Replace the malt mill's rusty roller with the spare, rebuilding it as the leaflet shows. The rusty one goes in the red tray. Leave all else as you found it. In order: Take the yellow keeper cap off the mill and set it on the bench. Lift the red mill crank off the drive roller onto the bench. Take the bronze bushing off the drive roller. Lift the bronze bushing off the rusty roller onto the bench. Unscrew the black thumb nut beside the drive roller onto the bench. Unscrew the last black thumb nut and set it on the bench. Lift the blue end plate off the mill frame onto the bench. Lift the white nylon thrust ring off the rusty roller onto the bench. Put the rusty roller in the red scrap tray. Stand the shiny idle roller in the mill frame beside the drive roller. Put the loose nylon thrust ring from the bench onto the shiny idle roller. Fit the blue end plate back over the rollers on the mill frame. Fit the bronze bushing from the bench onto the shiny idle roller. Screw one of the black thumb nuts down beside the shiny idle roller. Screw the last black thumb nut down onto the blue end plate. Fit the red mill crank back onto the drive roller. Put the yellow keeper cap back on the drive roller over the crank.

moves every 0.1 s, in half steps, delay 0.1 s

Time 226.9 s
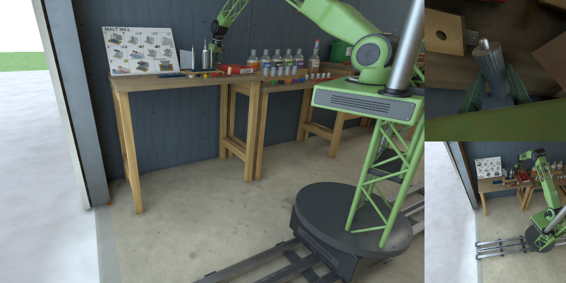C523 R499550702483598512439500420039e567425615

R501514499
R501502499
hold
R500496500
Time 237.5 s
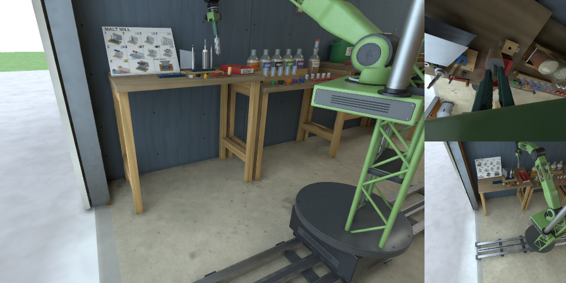C523 R506500695515598490545502589011e566419610

R476412454500466508500
R471424445500466508500
R467436435501466507500
R461446425501468507500
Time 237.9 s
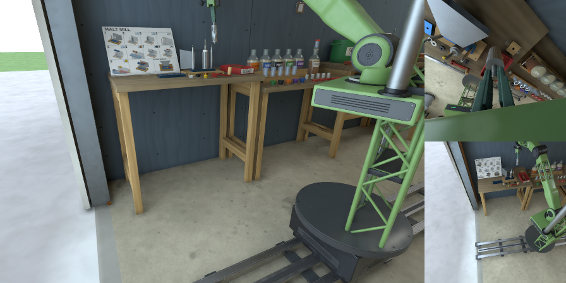C523 R500482685510599494520504598011e567407600

R457460418500468508500
R455470413500470508500
R455478410501472507500
R455490410500472506500
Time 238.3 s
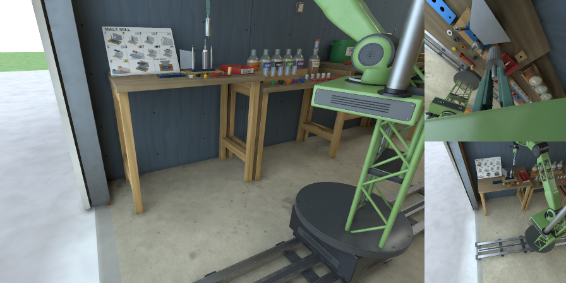C523 R491474667505600496496504600011e567395586

R455510413500470506500
R459528423501468507500
R470550441501470507500
R480564461498472507500
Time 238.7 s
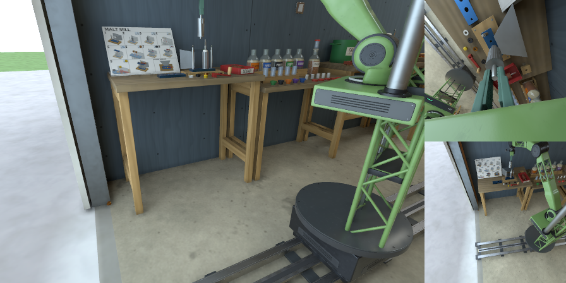C523 R481477648500600498472502596011e565388574

R491560481498478504500
R497542494500486503500
R501518499
hold
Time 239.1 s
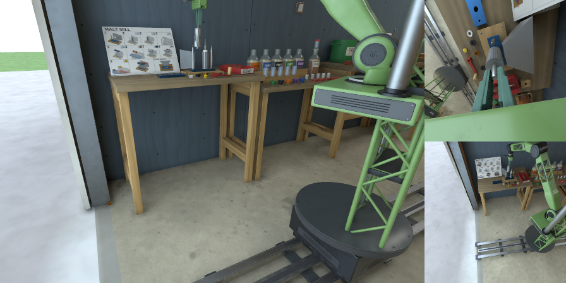C523 R478491643496600498456500590011e563389573

hold
hold
R501498501502500496500
R501506501506500492500
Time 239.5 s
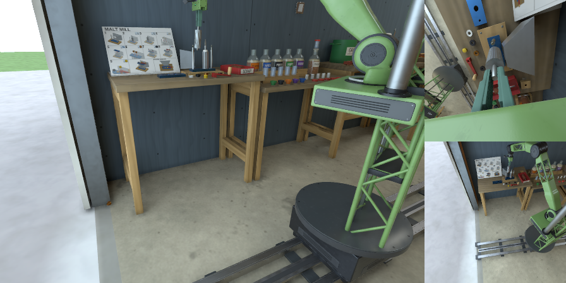C523 R478492643497600498456501590011e563389573

R499522499505500493500
R500536497502500496500
R501558501
R501572501
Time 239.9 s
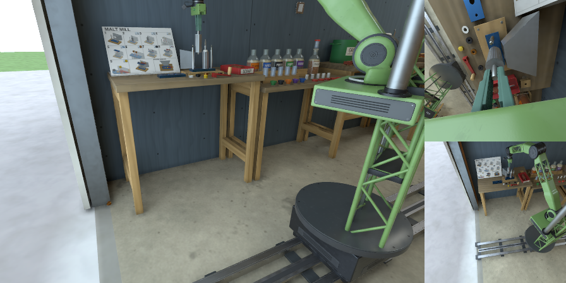C523 R478499643502600501456500590011e560391573

R503566500
R506554500
R506538500
R506528500
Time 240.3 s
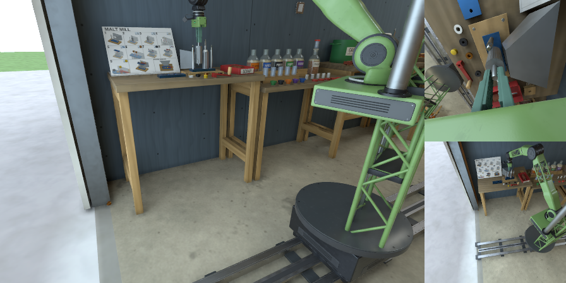C523 R479514643502600501456500590011e556396577

R503518500
R500514500
R500514500
R501514499501500499500
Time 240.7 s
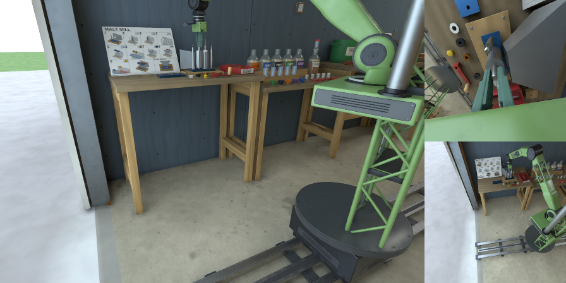C523 R479520644502600501456500590011e555399578

hold
hold
R500500500
hold
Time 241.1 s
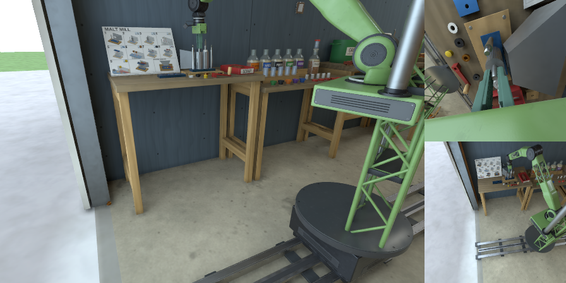C523 R479521643502600501456500590011e554399578

R500506500500500500514
hold
hold
hold
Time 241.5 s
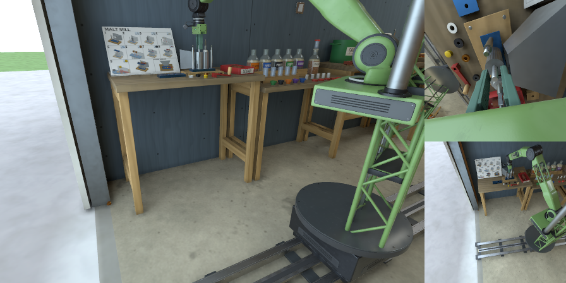C523 R479522644502600501456500590026e554400579

R500494500
R500478500
R500456497500500500511
R496438484
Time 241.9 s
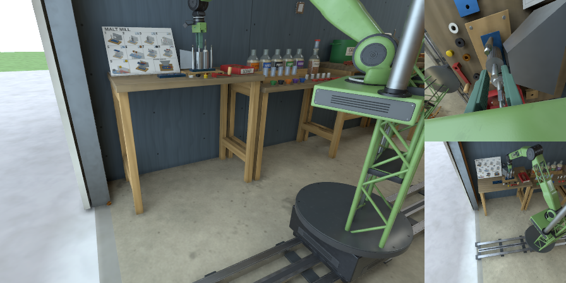C523 R479519643502600501456500590026e554399578

R490436468
R480462443
R475498420
R470526411499500501500
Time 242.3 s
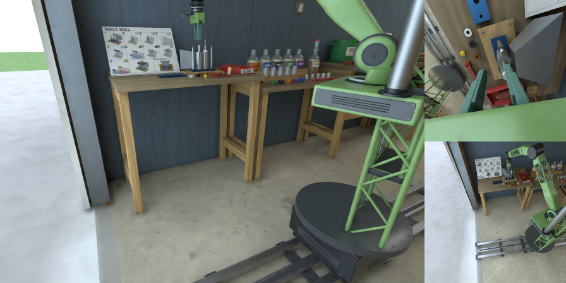C523 R476509634502600501456500590037e556393571

R474538415
R477558428
R481572438
R485584454499500501500
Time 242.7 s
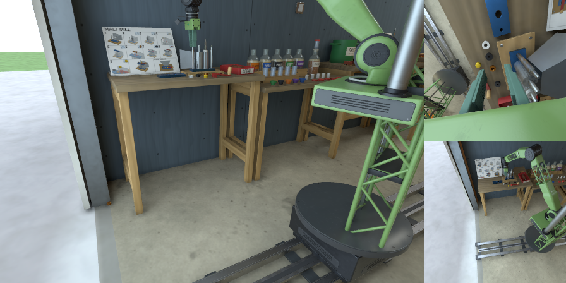C523 R470519616501600501456500590037e551392563

R487588466
R492594477
R495588486
R497568494500500503500
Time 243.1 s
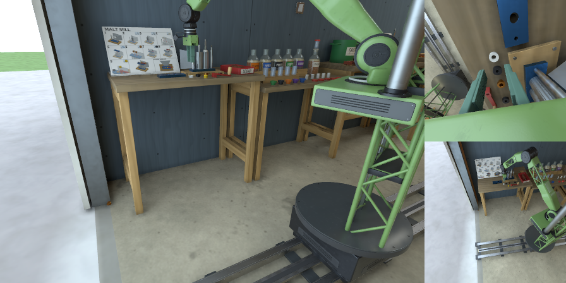C523 R468539609501600500456500590037e543399563

R500546497
R501524499
R499512499
R500502500
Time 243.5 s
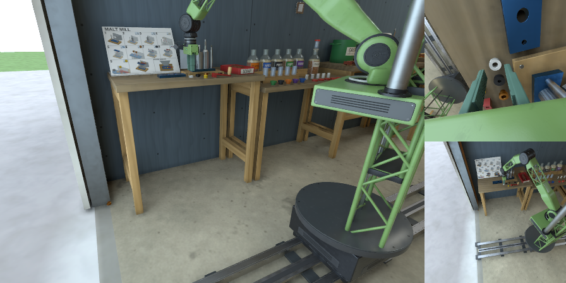C523 R468549609500600500456500590037e539405565

R500500500
hold
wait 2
R499522501
R499542501
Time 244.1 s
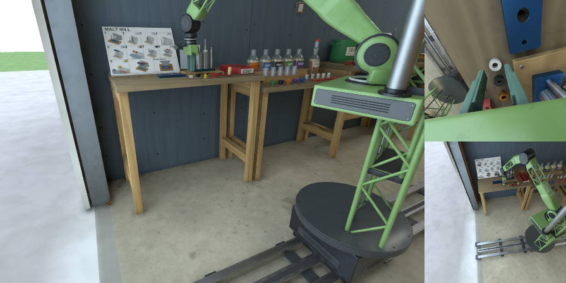C523 R468549609500600500456500590037e539405565

R500544500499500499500
R501530499
R500516500
hold
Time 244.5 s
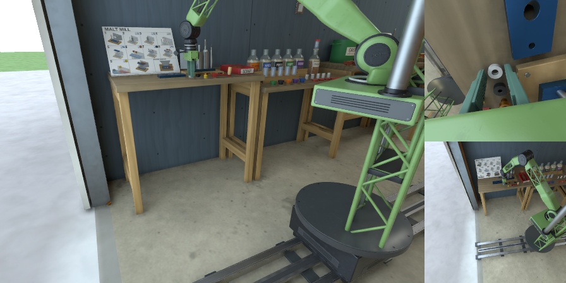C523 R468557609500600500456500590037e536410567

hold
R500500500500500500463
hold
hold
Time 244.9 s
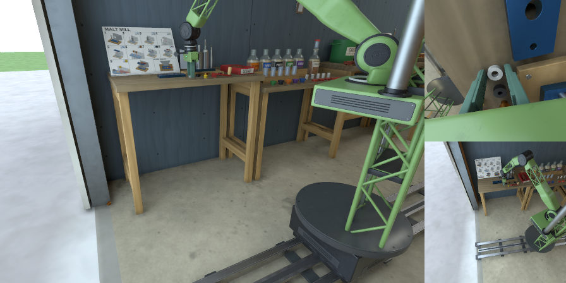C523 R468558609500600500456500590035e535410567

hold
hold
hold
R500488500
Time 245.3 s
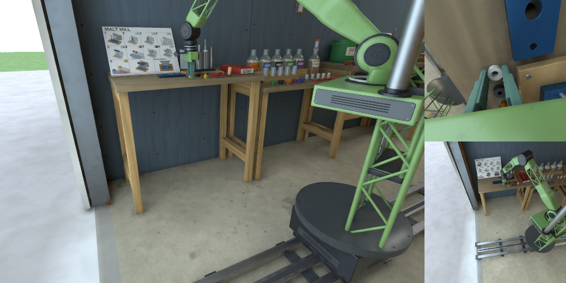C523 R468558609500600500456500590026e535410567

R500466500
R501438501
R500416503
R503406506
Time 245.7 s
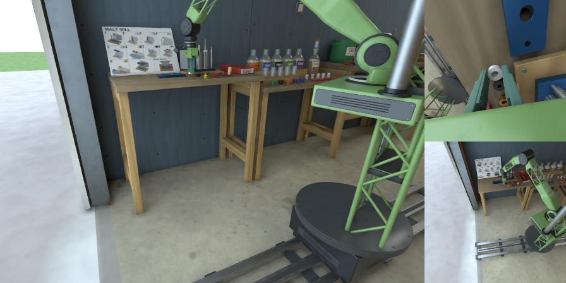C523 R468550609500600500456500590026e538406565

R505402512
R506402521
R509404530
R514414544
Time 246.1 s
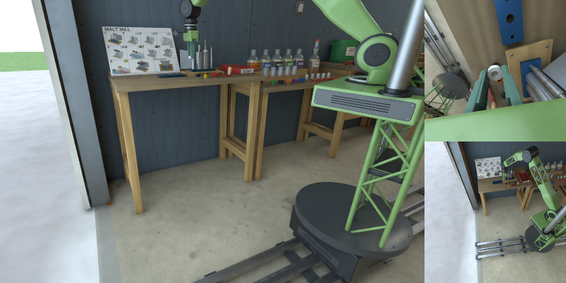C523 R468529612500600500456500590026e547396562

R519424559
R520438572
R525452583
R526476587
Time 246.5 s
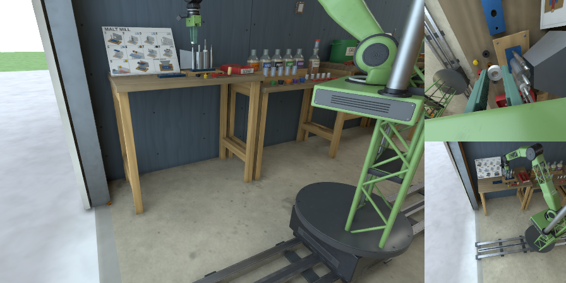C523 R472511624500600500456500590026e554391566

R526498587
R520516566
R510532534
R502532511
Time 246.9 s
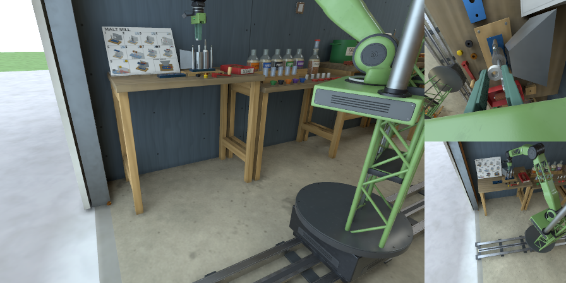C523 R478509642500600499456501590026e557395575

hold
R501502499
hold
hold
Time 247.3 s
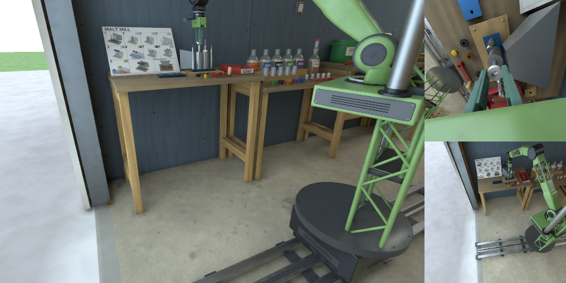C523 R478514643500600500456500590026e557396577

R499506499
R496516498
R497526500
R500530500
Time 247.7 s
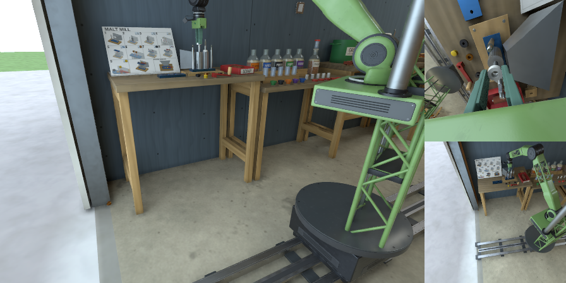C523 R478515643500600500456500590026e556397577

R500532500
R499532499
R499528499
R500520500
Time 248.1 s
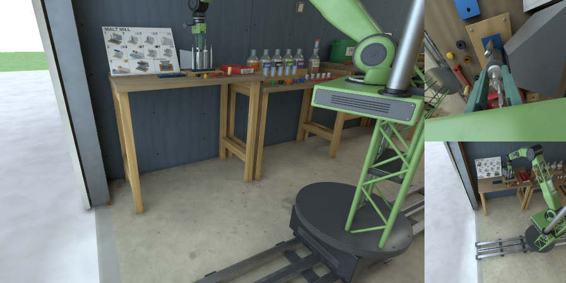C523 R478522643500600500456500590026e554400579

R500510500
hold
hold
R499502499500500500510
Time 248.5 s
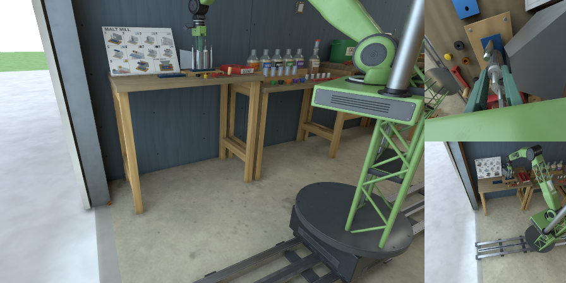C523 R478525643500600500456500590026e553401579

hold
R500502500
hold
R500498500
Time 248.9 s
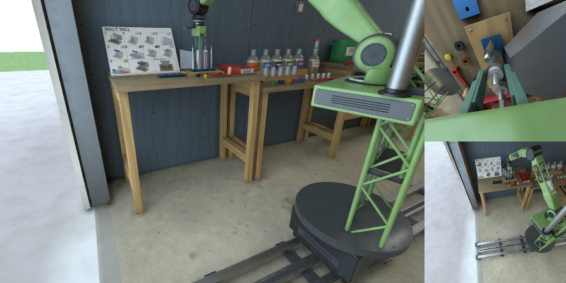C523 R478525643500600500456500590036e553401579

R500478500
R500454500500500500526
R497430497
R488426490500500500533
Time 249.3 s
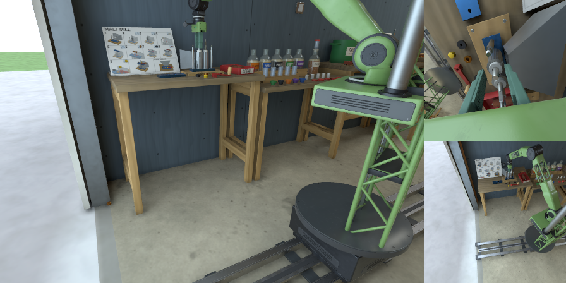C523 R478518643500600500456500590042e555399578

R460446469
R434476449
R420500440
R422510439
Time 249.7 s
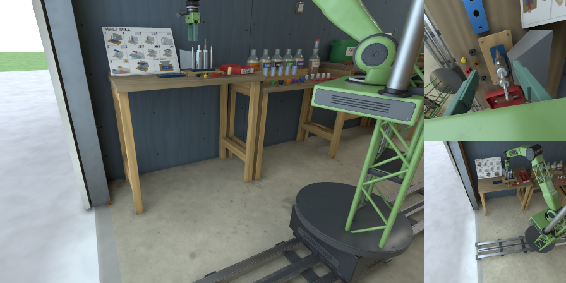C523 R467508635500600500456500590071e553396572

R423522440
R426538443
R433552448
R441564454
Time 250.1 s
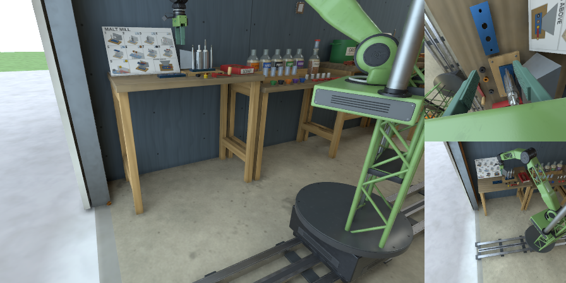C523 R451515622500600500456500590071e542403566

R450576464
R462588470
R474592481
R485590487
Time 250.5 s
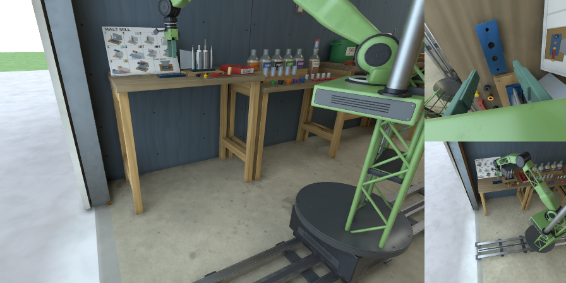C523 R441532614500600500456500590071e531413564

R492570494
R496546498
R500526500
R501514501
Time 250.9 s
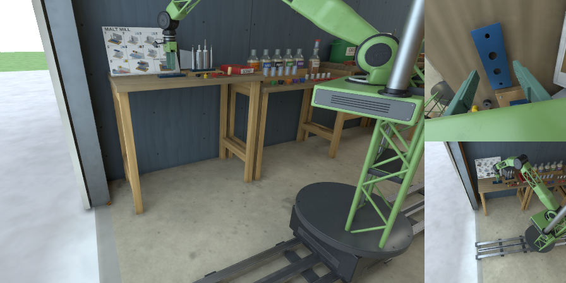C523 R439546613500600500456500590071e525421565

hold
hold
hold
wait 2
R500522500
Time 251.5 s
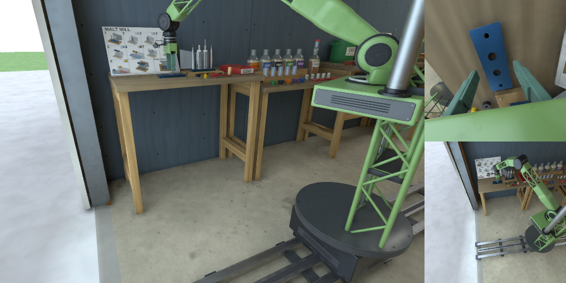C523 R439547613500600500456500590071e525422566

R501542499
R500544500
R500530500
R500518500
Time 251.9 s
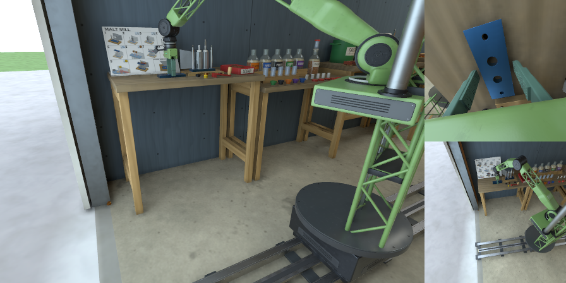C523 R439555613500600500456500590071e523426567

hold
hold
R500500500500500500460
R500500500500500500460
